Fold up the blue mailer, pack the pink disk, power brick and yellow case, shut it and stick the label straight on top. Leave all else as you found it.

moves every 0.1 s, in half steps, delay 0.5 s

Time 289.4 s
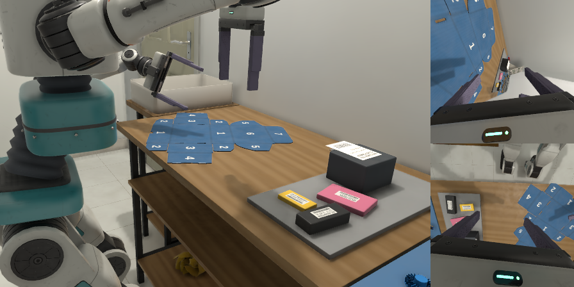C520 R515539463500600500456500590128e516484388 L483561542584529454539409515128e358563554

L475506492490504511500e489496496
L482502496493502508500e492496497
hold
L498502499
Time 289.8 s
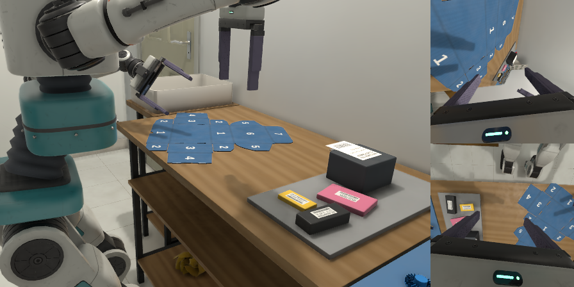C520 R515539463500600500456500590128e516484388 L471565538577534445556422530128e352562551

hold
hold
R502520545505496491460 L482510485500500500460
R501542591512490483460 L466520469500500500460
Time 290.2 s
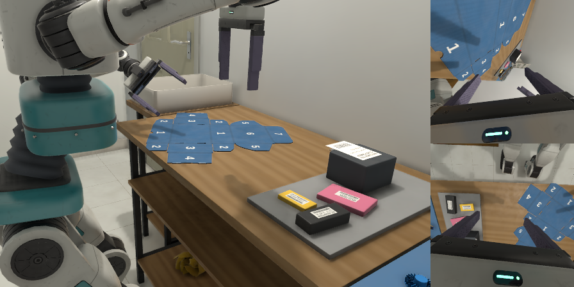C520 R515539463500600500456500590128e516484388 L466566537573535442562429535128e349560550

R499550609513488481460 L459526465500500500460
R501548608515490482500 L459526465
R501550608515490480460 L459524465500500500460
R501550608515488480462e495514577 L459524465500500500460
R501550610515488480500e491516575 L459524465500502500460
